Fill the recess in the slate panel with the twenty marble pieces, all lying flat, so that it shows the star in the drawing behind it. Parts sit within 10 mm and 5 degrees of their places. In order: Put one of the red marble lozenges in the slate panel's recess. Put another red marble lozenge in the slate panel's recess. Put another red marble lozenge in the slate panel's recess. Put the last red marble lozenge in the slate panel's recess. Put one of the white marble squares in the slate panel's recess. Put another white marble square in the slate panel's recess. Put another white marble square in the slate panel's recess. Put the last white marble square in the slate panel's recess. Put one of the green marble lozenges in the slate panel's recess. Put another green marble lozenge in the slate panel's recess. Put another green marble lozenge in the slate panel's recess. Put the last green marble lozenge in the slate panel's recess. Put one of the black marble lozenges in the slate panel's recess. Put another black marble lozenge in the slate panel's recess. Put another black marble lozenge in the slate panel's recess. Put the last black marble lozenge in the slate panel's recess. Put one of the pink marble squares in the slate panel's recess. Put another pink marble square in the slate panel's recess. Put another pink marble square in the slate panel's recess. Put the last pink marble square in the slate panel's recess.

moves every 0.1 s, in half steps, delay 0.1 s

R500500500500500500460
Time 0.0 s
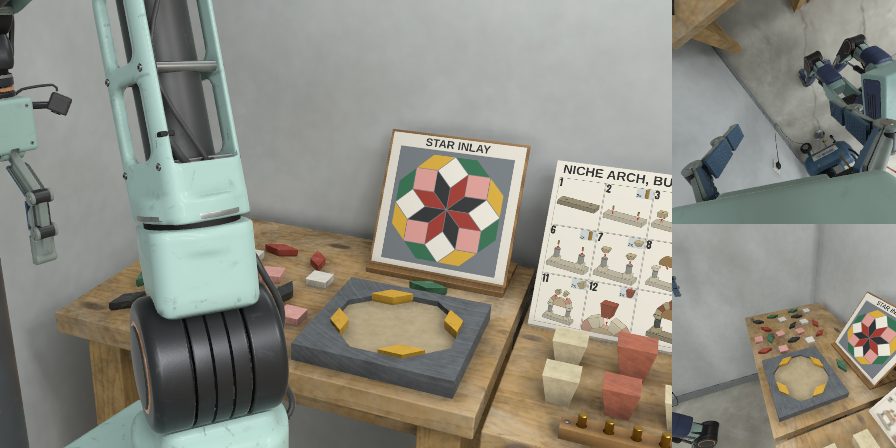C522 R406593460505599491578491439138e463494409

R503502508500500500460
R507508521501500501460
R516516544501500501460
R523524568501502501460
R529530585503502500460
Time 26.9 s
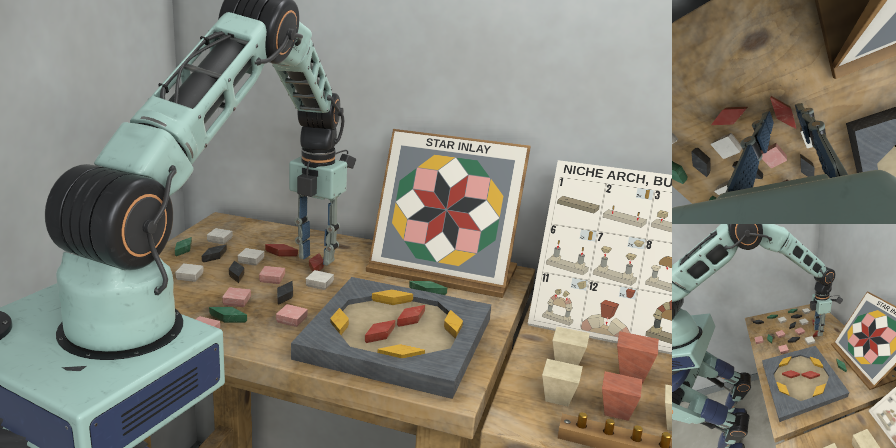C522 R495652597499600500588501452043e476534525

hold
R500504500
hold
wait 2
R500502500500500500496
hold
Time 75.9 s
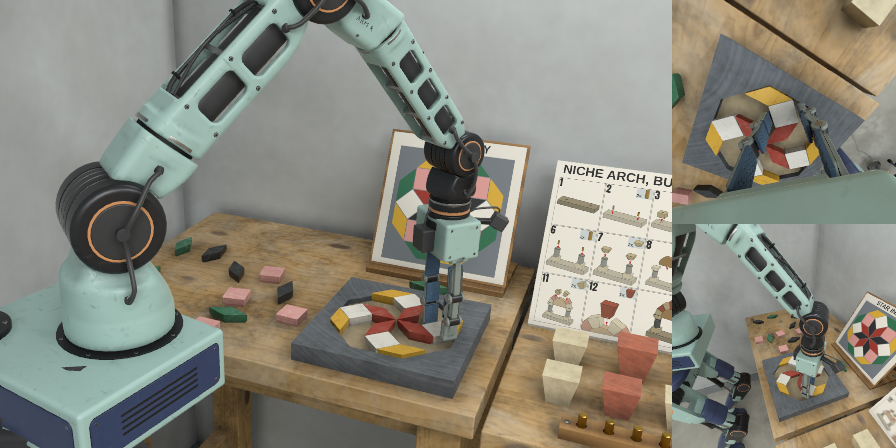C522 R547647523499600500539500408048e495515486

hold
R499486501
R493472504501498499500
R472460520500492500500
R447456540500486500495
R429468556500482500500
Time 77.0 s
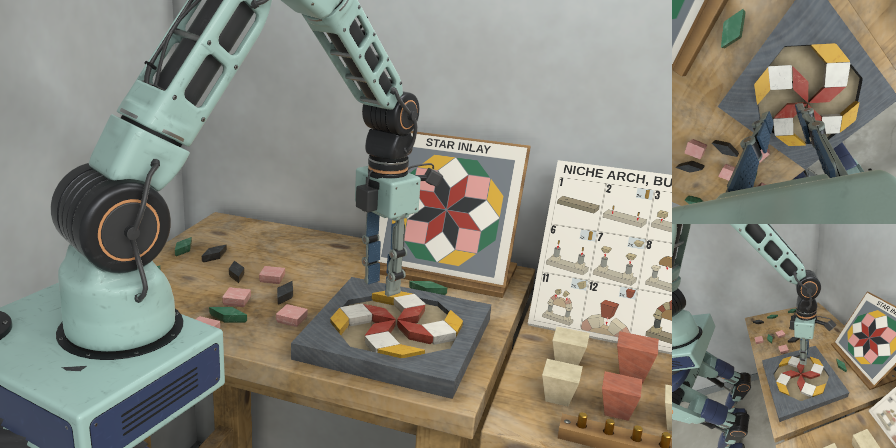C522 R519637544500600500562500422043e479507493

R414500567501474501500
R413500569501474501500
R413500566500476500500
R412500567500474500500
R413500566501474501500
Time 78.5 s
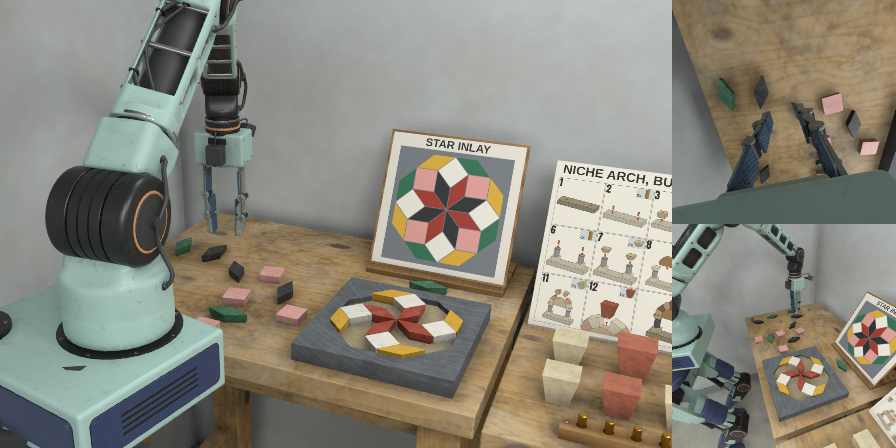C522 R446637599500600499599500484043e455524526

R419526563503476500500
R431530553501476501500
R447530543501476501500
R464524529503482500500
R478516517503488500500
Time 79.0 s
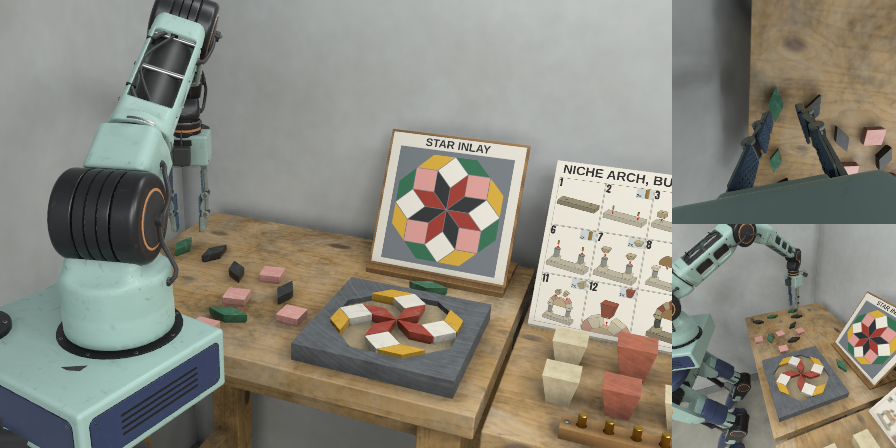C522 R427644614499600499600501507043e446539536

R492508509
R499502501
hold
R500498500500500500500
R500500500
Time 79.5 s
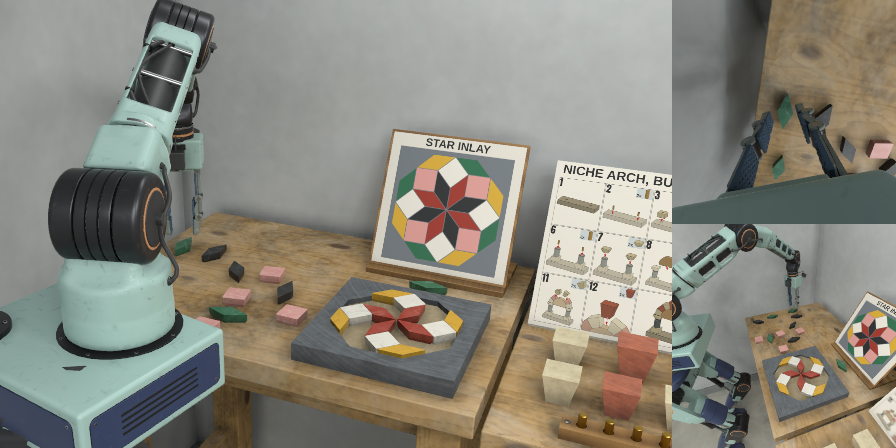C522 R426646615499600500599501510043e445540537

hold
R500502500
R500512500
R500522500
R500526500
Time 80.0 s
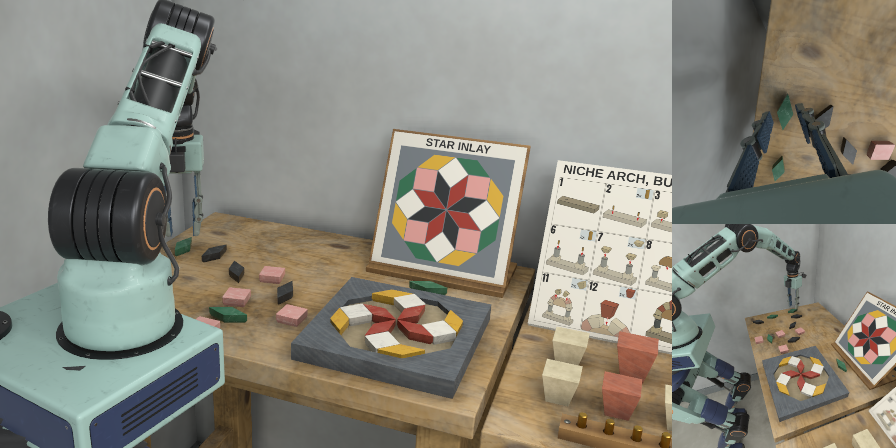C522 R425648615499600500599501510043e445541538

R500524500
R500518500
R500510500500500500483
R500504500
R501502501
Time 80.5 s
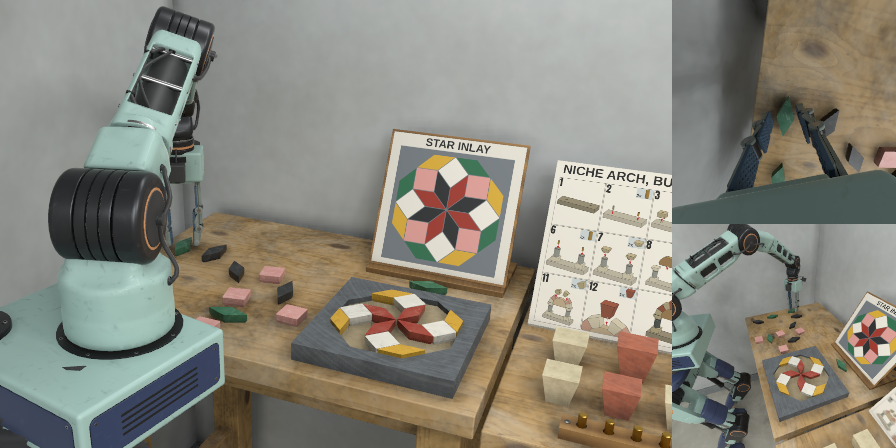C522 R425653615499600500599501510035e445543538

hold
hold
R500502500
R500502500500500500496
hold
hold
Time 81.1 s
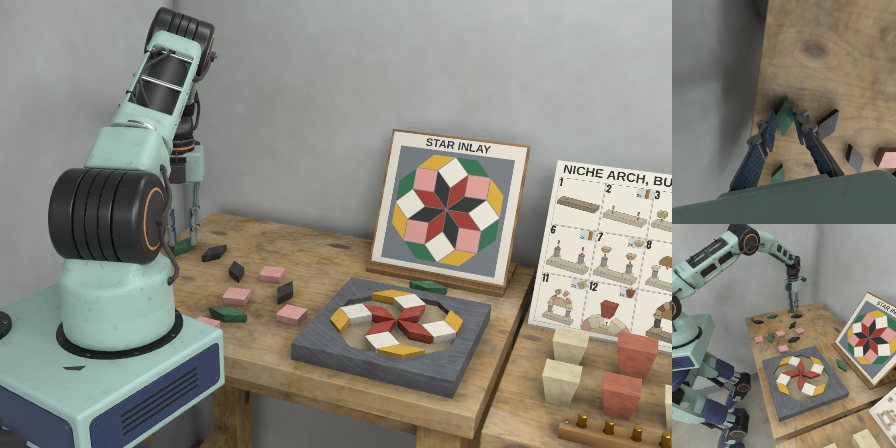C522 R425653615499600500599501510028e445543539

R500490500
R503478497
R513456490500502500500
R525442480500504500500
R549444461500508500500
R570456445499512501500e549436453
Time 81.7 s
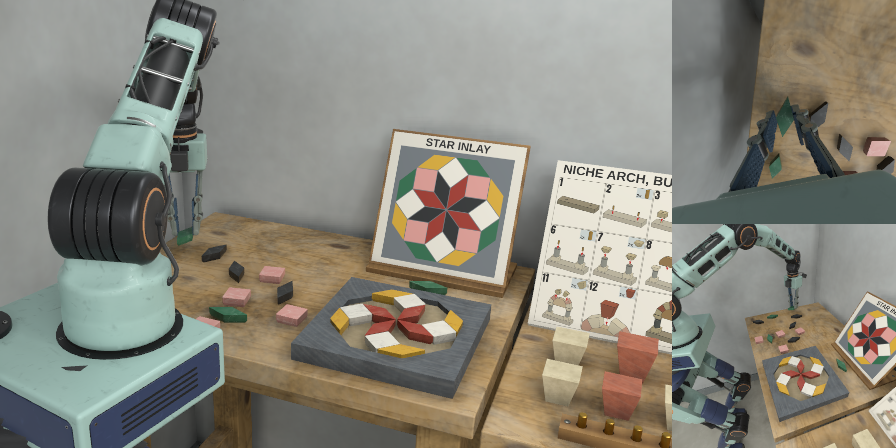C522 R430643612499600501600500508028e449532533

R584474437499512501500e553442451
R587492434497512500500e548452454
R590500431497514500500
R590500431499514499500
R588500430499512499500
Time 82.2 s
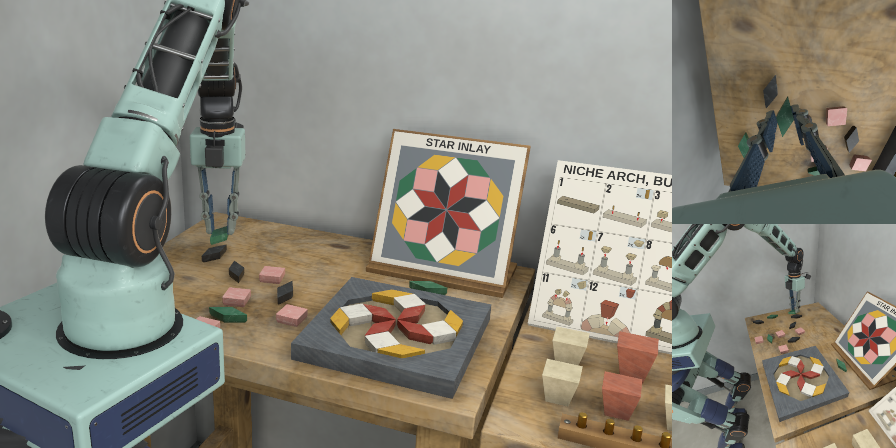C522 R453638594499600501600501495028e462518519

R587500431497512500500
R588500433499514501500
R588500433500514500500
R588500433499512499500
R586500433499512499500
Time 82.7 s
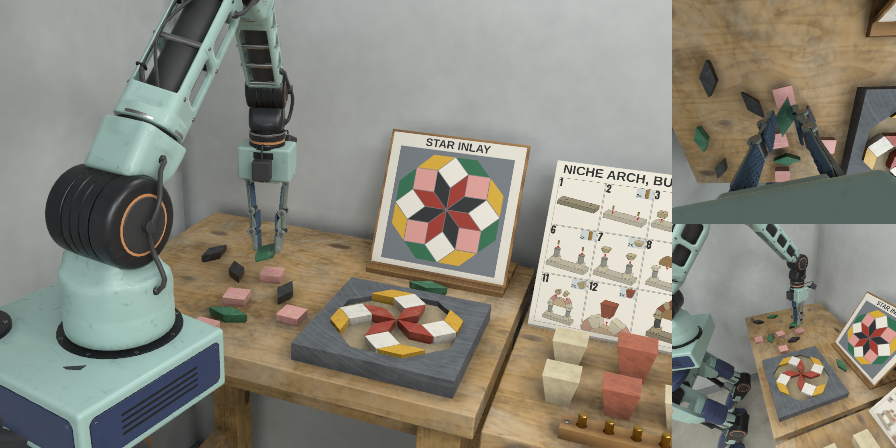C522 R478638576499600501599501483028e471511506

R587502431497514500500
R590502431500514500500
R587506434500512500500
R584508434499512499500
R571510444499512499500
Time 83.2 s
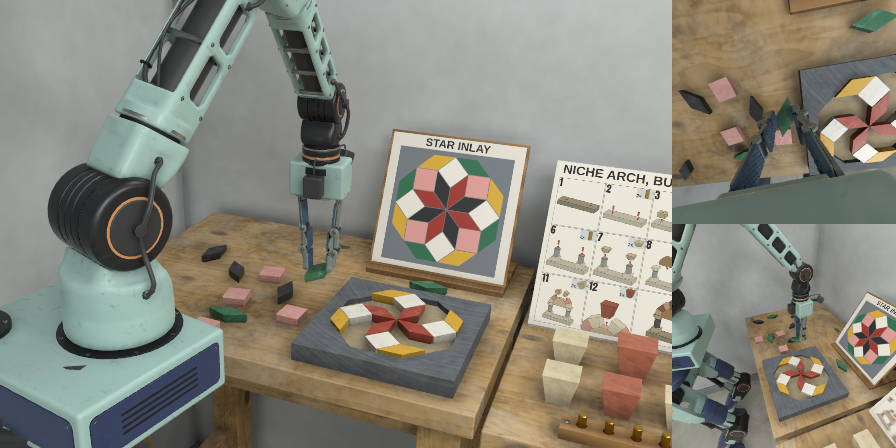C522 R502639557499600501596501471028e479508496

R559510454499512499500e528506477
R539510468499510499500e521506484
R524506481500506500500e510504493
R511502491
R504500499
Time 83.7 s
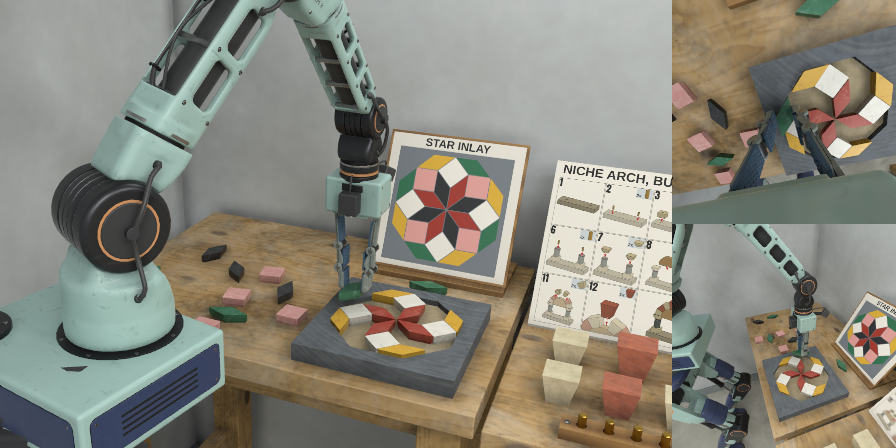C522 R514641547499600500593501463028e484509492

hold
hold
hold
R499504501500502500500
R499508501
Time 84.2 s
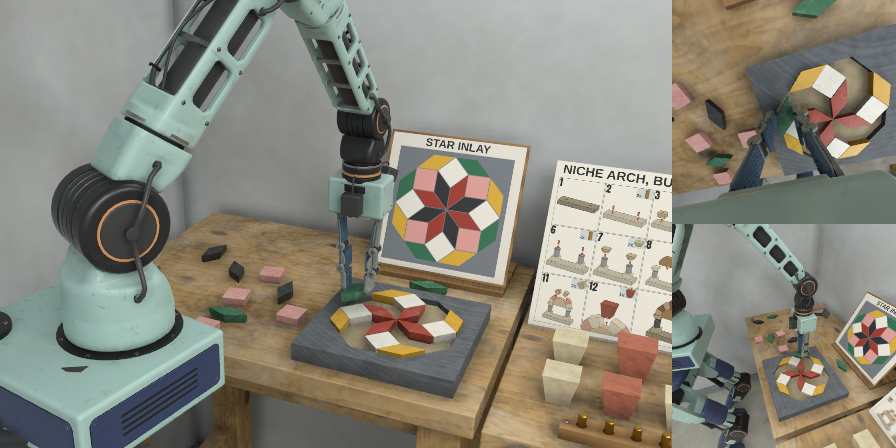C522 R514642547500600500593501463028e484509492

R499512501
R500512500
R500510500
R500510500
R500512500
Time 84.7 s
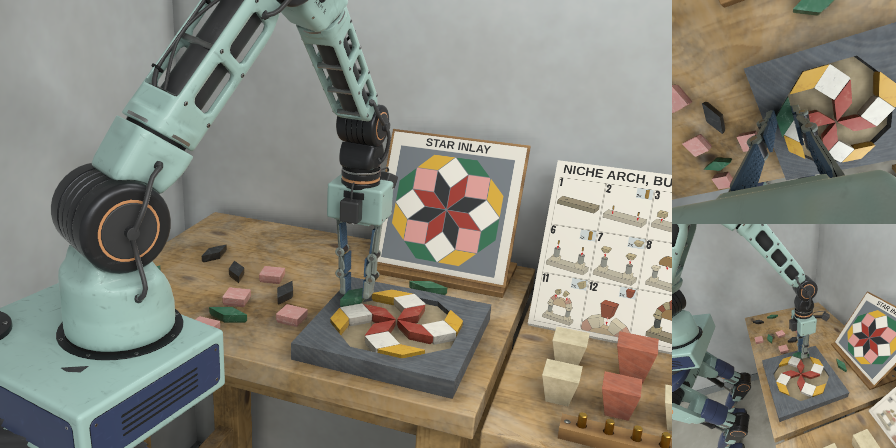C522 R514645548499600500593501462028e485511494

R501512499
R500508500
R500508500
hold
hold
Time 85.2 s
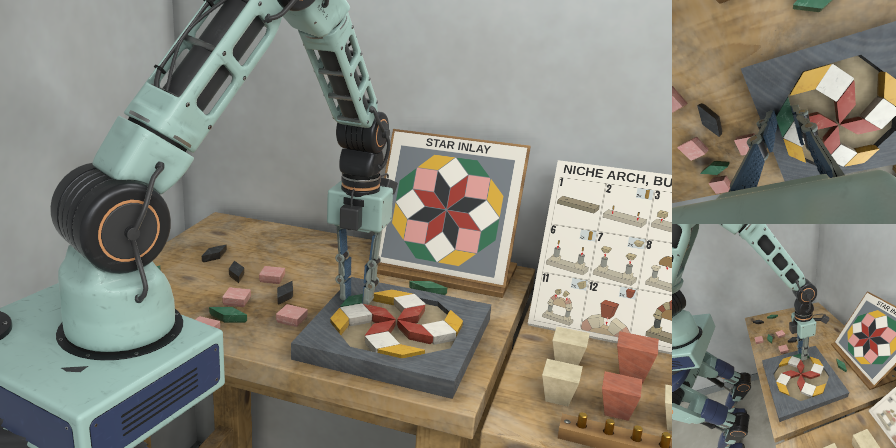C522 R514647548500600500593500462028e485512495

hold
R500500500500500500510
R500500500500500500507
hold
hold
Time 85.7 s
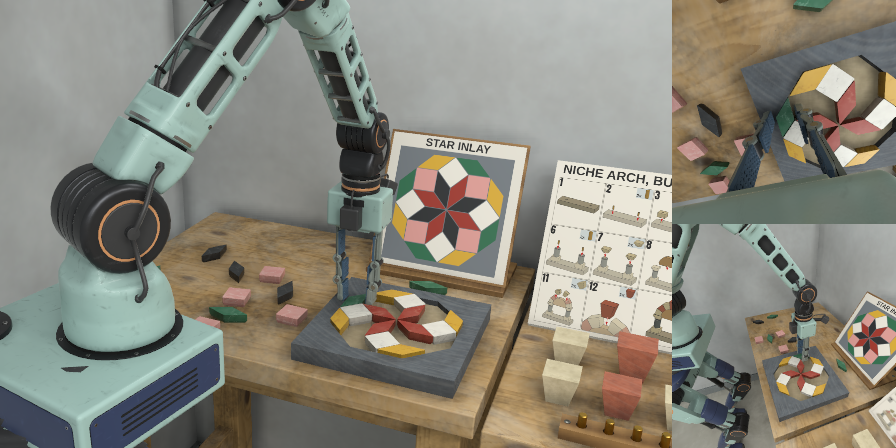C522 R514647548500600500593500462035e485512495

hold
hold
R497486500
R492472503
R466460509500498500500
R438456518500494500508
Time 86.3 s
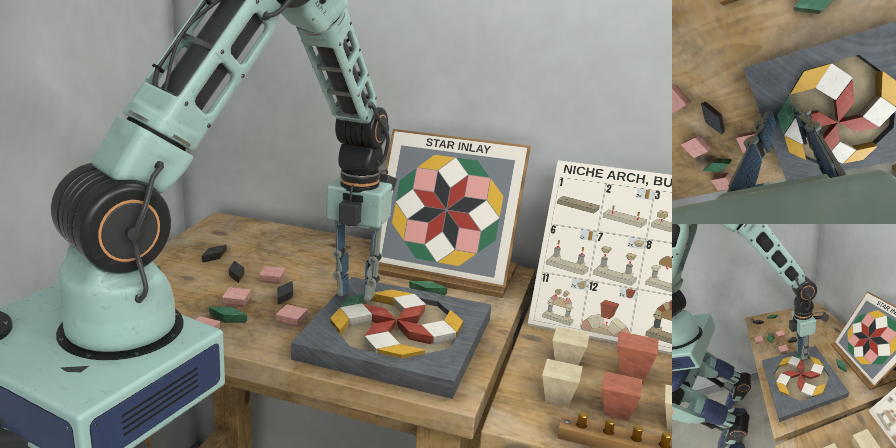C522 R512643548500600500593500463035e482509493

R414468525500492500500
R401484529500490500500
R396496532499490501500
R394500531499490501500
R397500531500490500500
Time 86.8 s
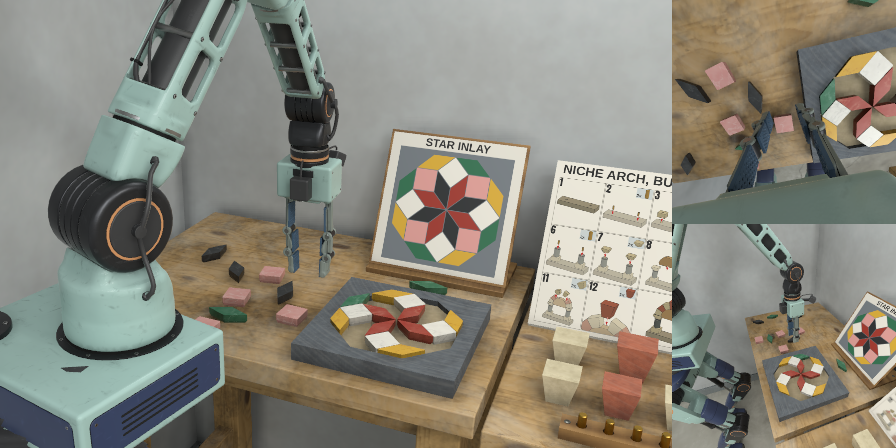C522 R487637555500600500596500470043e470504496

R397498531500490500500
R396500532500490500500
R397502531501488501500
R394500531500488503500
R396500532499490501500
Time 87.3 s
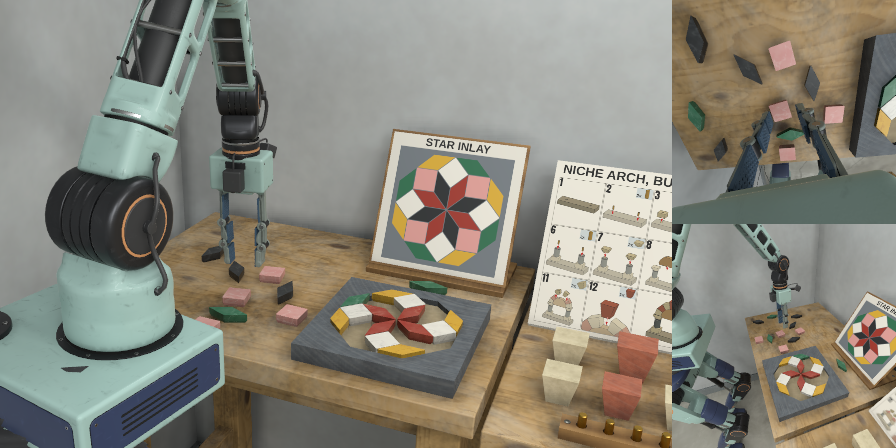C522 R458637564500600500598500481043e459504503

R396502532500490500500
R397508531501490501500
R399516529501490501500
R404524529501490501500
R415528526501490501500e474530541
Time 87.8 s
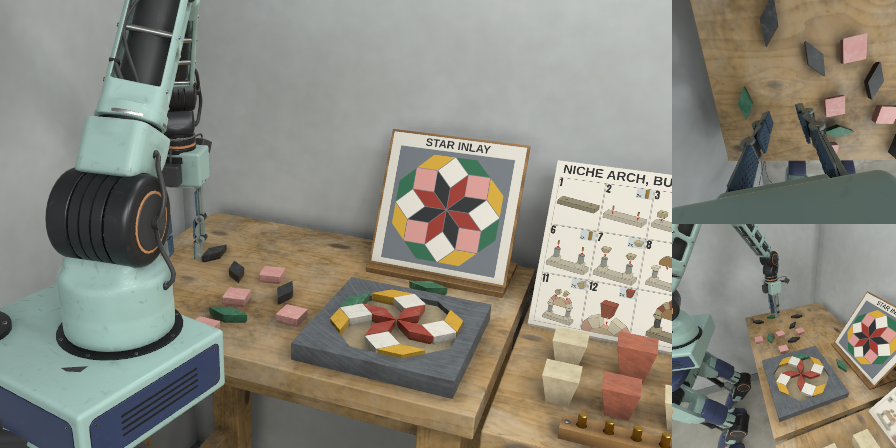C522 R429640572500600499600500490043e447509513

R435528521501490501500
R458522512501492501500
R475516509
R489508503500498500500
hold
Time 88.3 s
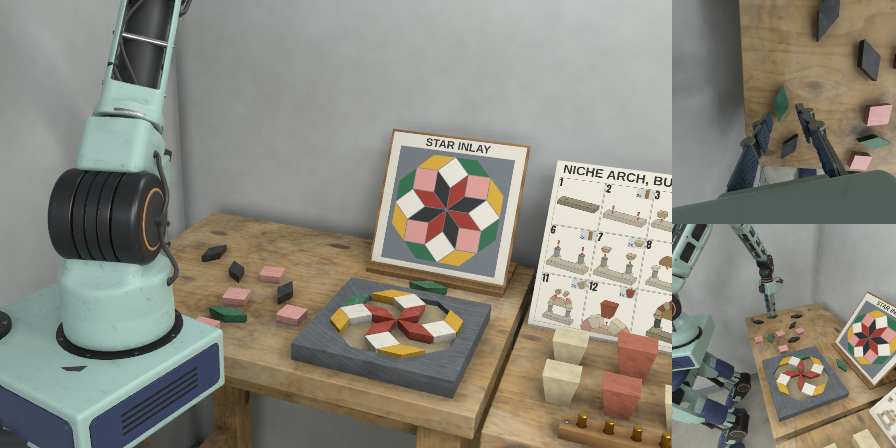C522 R416646576500600500600500497043e443515519

hold
R500498500501500501500
hold
R501506501
R501518501
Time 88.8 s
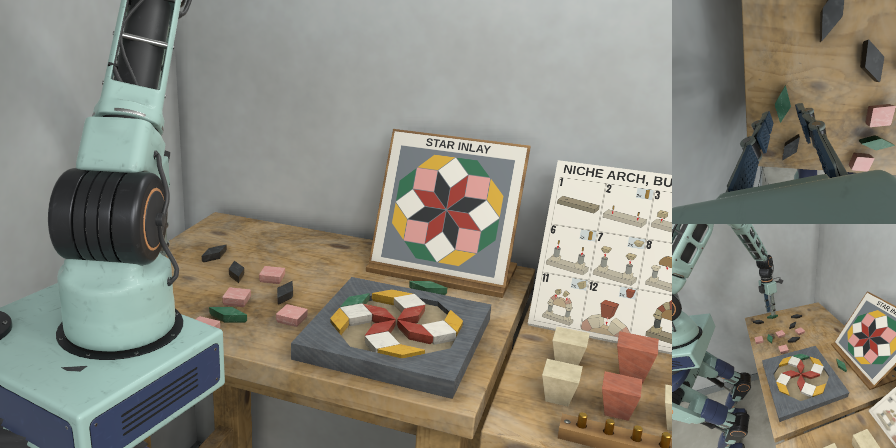C522 R416646576499600500600501497043e443515519

R499526501
R499526501
R500518500
R501512501
R500508500500500500482
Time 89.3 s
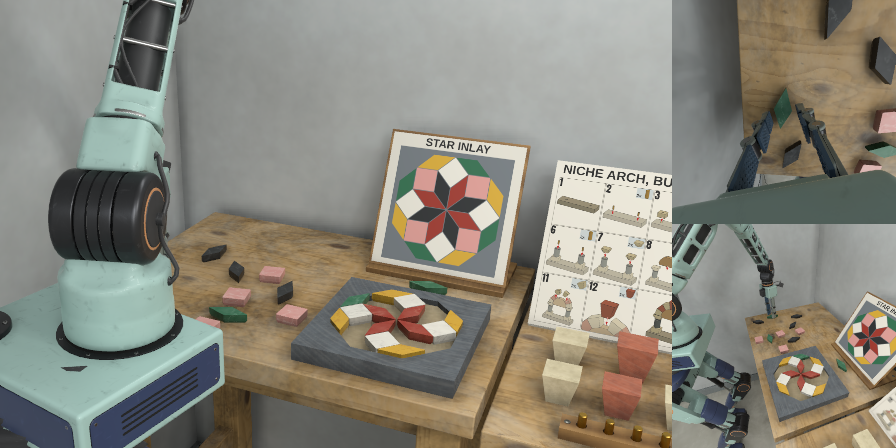C522 R416652577500600500600500497043e443518522

hold
hold
hold
hold
hold
R500502500500500500496
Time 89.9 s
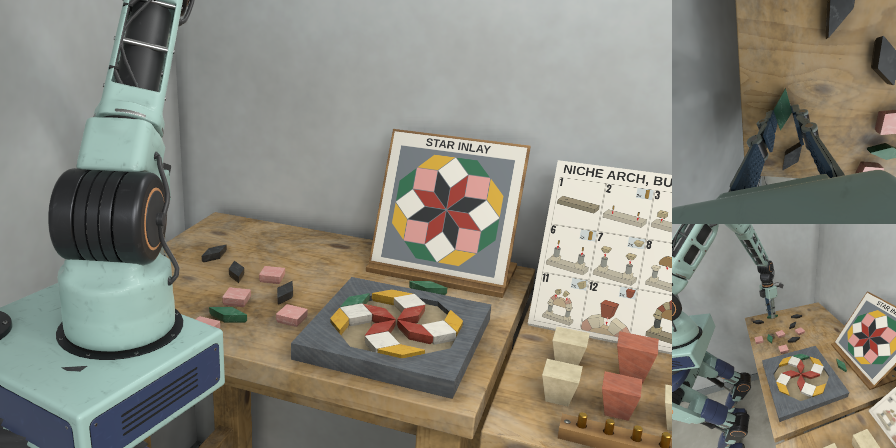C522 R416652577500600500600500497028e443518522

hold
hold
R500490500
R504478499
R515458493500502500500
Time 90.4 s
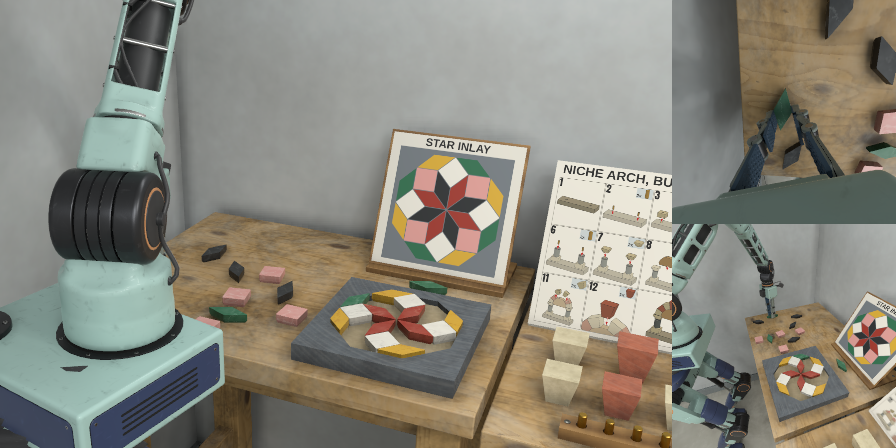C522 R416650577500600500600500497028e443516521

R530444484499504501500
R553444471499504501500
R577456461500506500500
R590476454500508500500
R596492451497508500500
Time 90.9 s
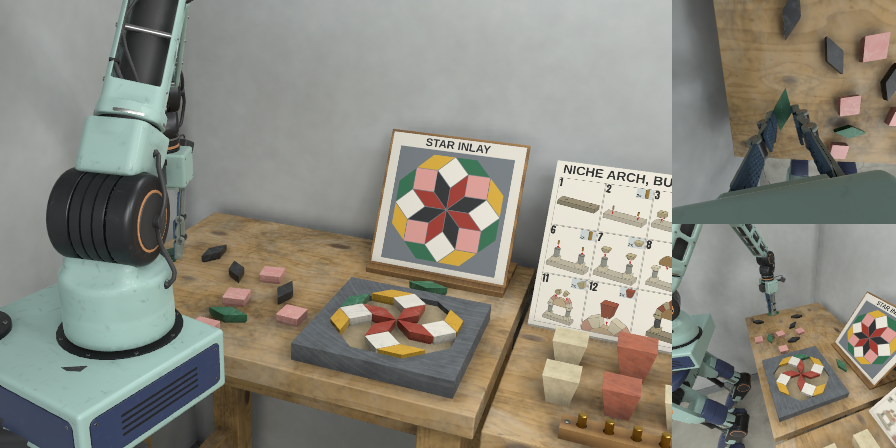C522 R433638568499600501600501492028e451506507

R598500451497506500500
R598502451499506499500
R598500451499508499500
R598500451499508499500
R596500454500506500500
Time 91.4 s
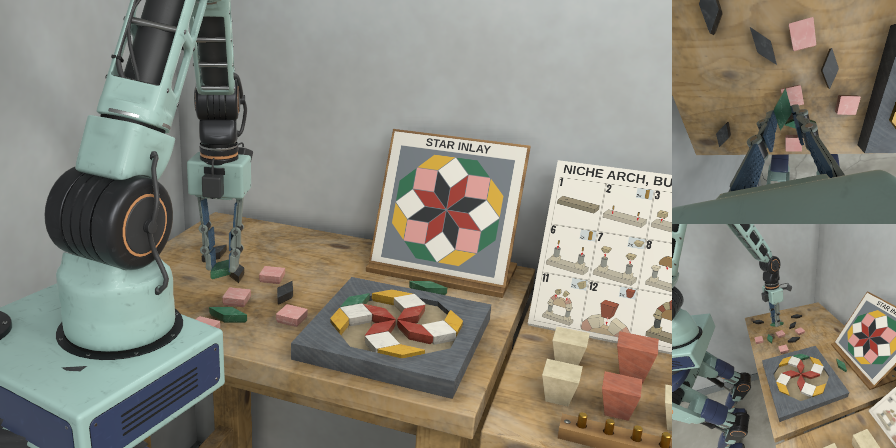C522 R460638555499600500599501485028e461501497

R596500451499506499500
R596500451499508499500
R596500451499508499500
R598500451500508500500e538500467
R597500452500506500500e538502470
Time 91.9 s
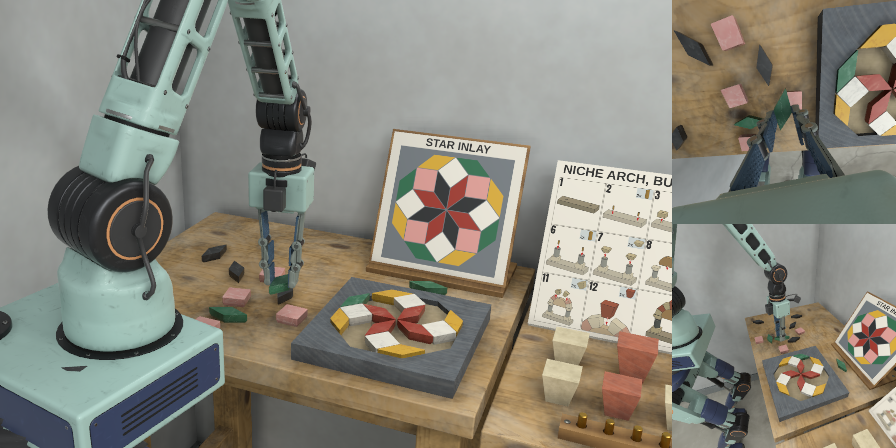C522 R487638541498600500598502478028e470500487

R597500452500506497500e535504473
R594500452500508497500
R596500451499508499500
R597500452499508499500
R598502451499508499500
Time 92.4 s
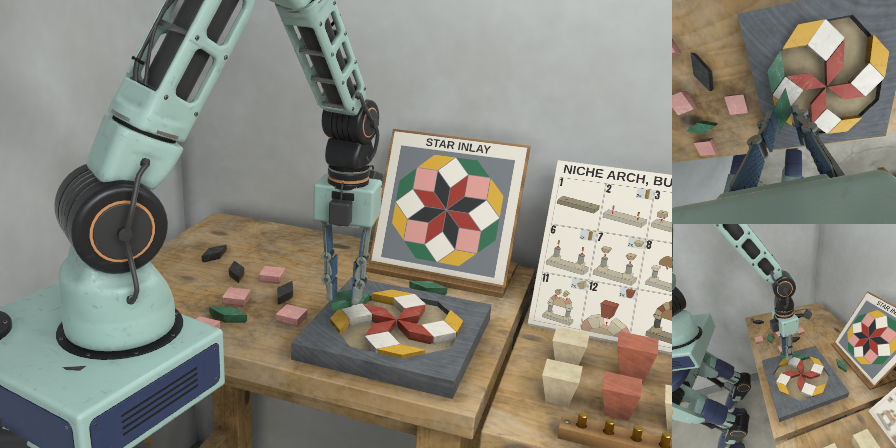C522 R514638528499600500596501472028e480502480

R596502451500506500500
R597504452501506499500
R593508454500508497500
R579510460499508499500
R566510467499506499500
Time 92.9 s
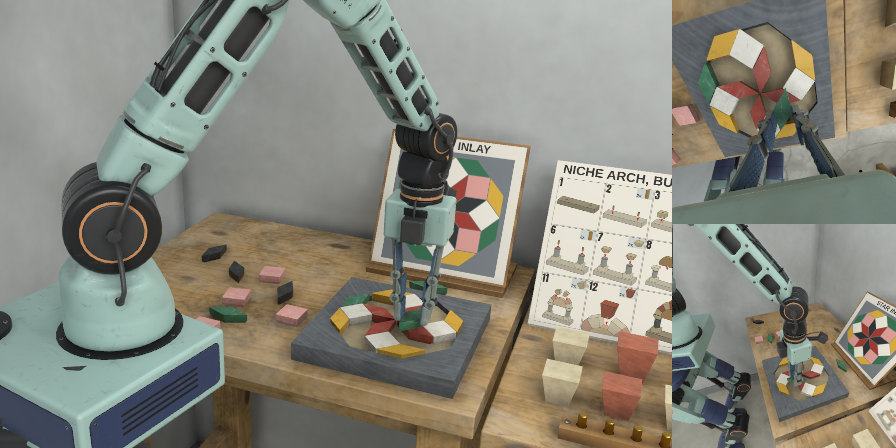C522 R539640515499600500594501465028e492508475

R546508478500504497500
R525506488501504499500
R511502494
hold
hold
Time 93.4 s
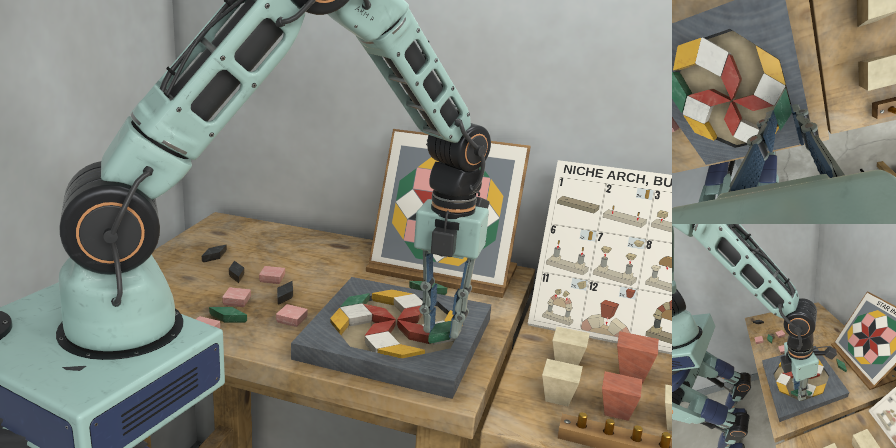C522 R546641512499600501593501463028e495510473

hold
R500500500
R500502500
R499504499
R499508499
R500510497
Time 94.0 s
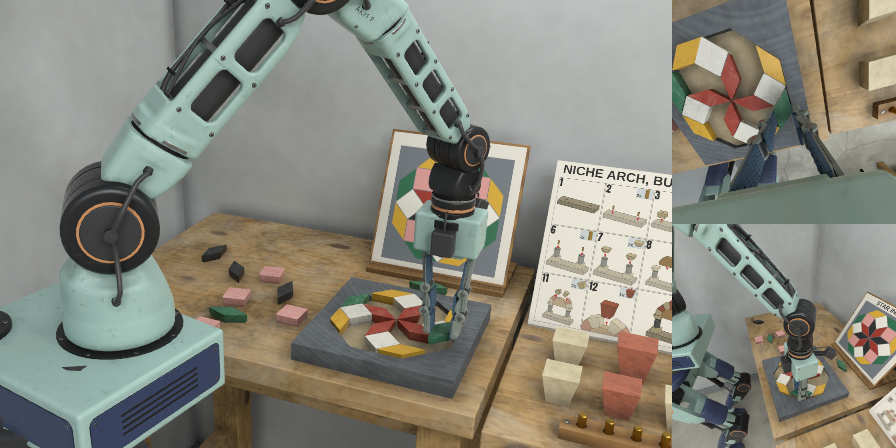C522 R546642511499600501593501463028e496510474

R500512500
R500512500
R500510500
R500510500
R500512500
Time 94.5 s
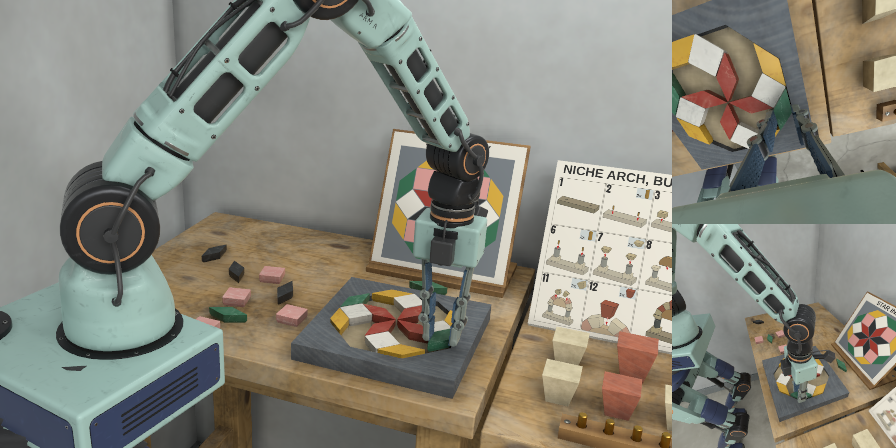C522 R546646511499600501593501463028e497512474

R500510500
R500508500
hold
hold
R501502499500500500510
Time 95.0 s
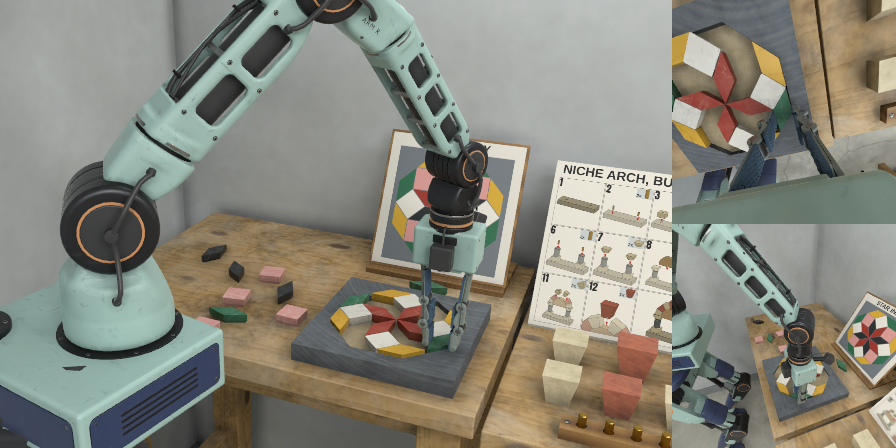C522 R546647511500600501593501463028e498513475

R501500499500500500507
R500500500
hold
hold
hold
R500486500
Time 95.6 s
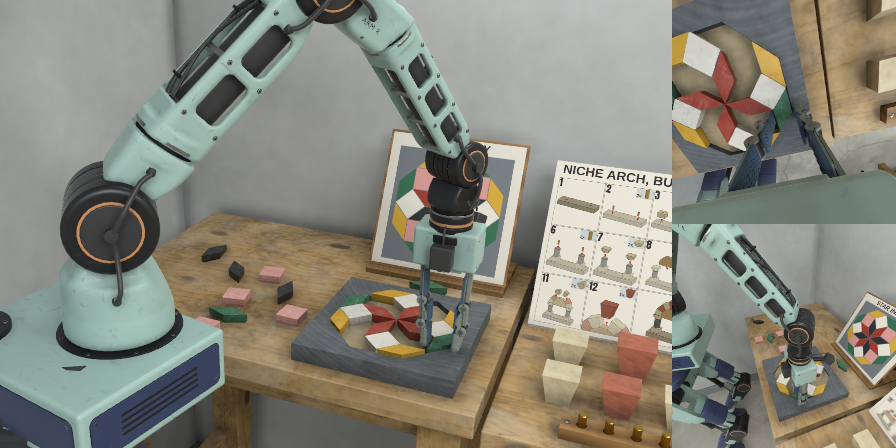C522 R546647511500600501593501463035e498513475

R493472501500502500500
R466460512500510500500
R438458523499520501508
R414468534500528500500
R401484535500534500500
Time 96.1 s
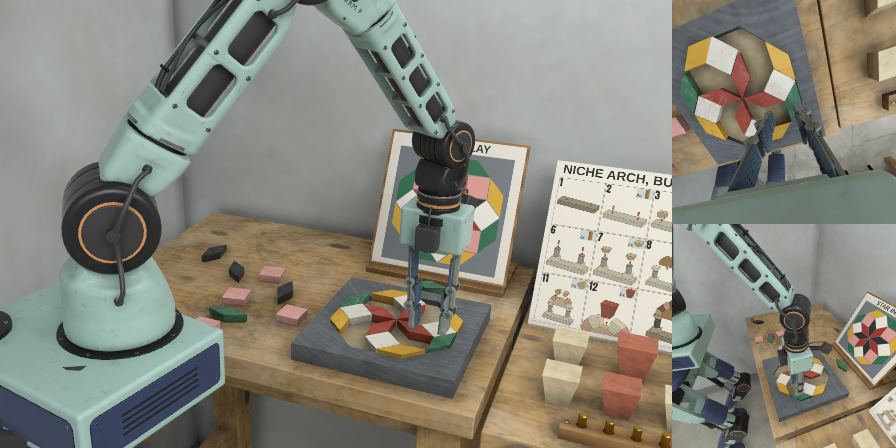C522 R537639515500600500588500453038e487505476

R397494537499536501500
R397498539499536501500
R396500541499538501500
R396500538500538500500
R397500537501538501500
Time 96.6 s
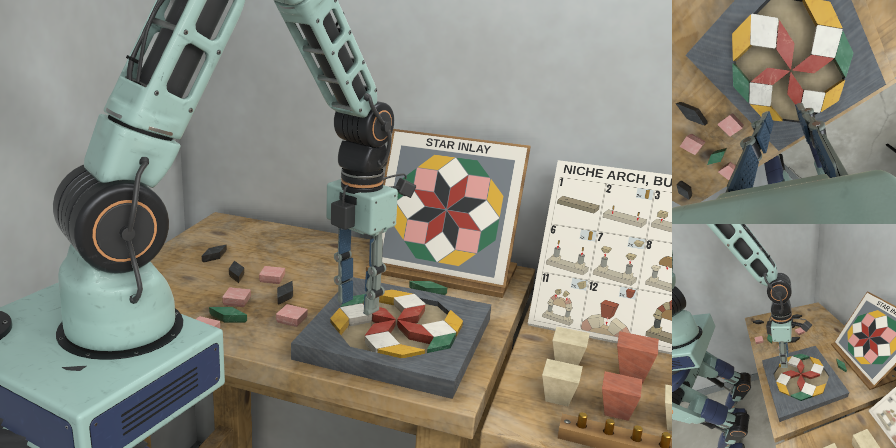C522 R508637525500600500567500425043e471498483

R397502537500536503500
R399504538500536503500
R397508539501538501500
R399514538500538500500
R404522535499538501500
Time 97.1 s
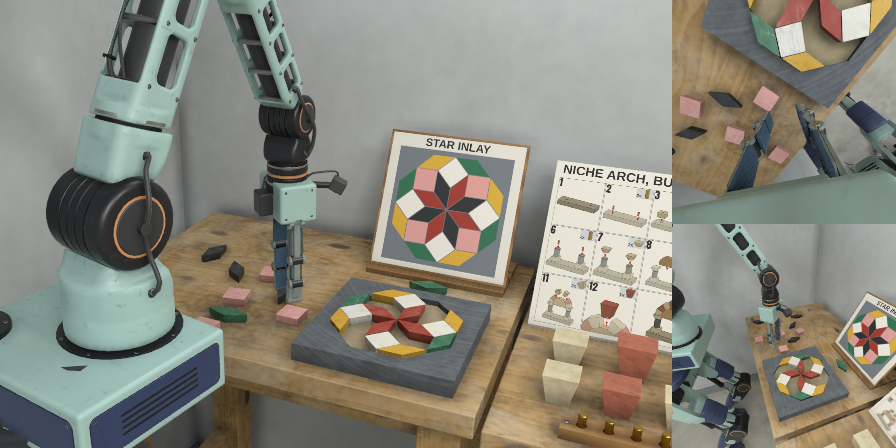C522 R480638536500600500537500407043e458497489

R417530531500538503500
R434530525501534501500
R456522516501526501500
R475514512501518501500
R490508504
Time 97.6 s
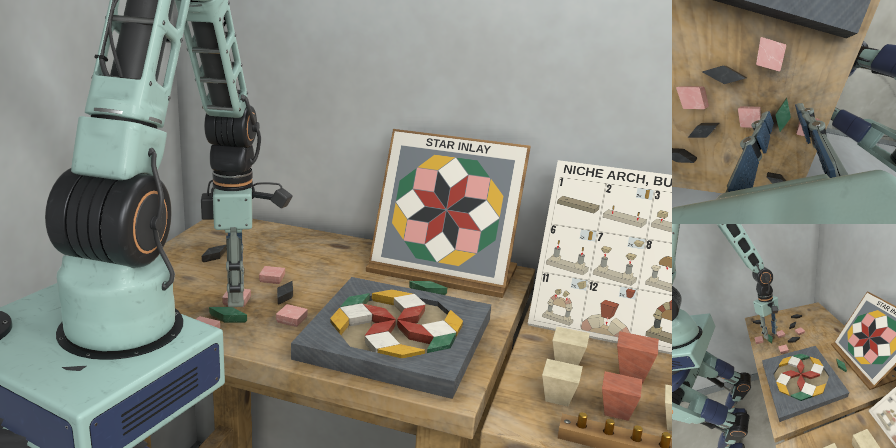C522 R461645542500600499507499400043e452500498

hold
R500500500500500500500
hold
hold
R501512499
R501522499
